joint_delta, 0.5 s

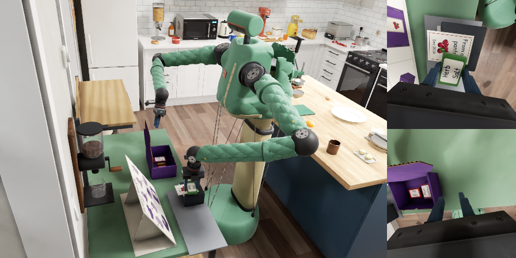R joints 68 46 -92 128 55 -72 86, 591 -77 181, 22 20 -96, 0 -98 -21, 35. L joints 44 84 -71 121 72 -67 -57, 533 502 132, 2 -4 -100, -99 12 -2, 51. Torso joints 840. Base. Camera 970 1633 1194, -30 -81 -51, -95 32 6

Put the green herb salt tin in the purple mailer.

R500500500501499499501500 L518378506543399372657489 B500500500
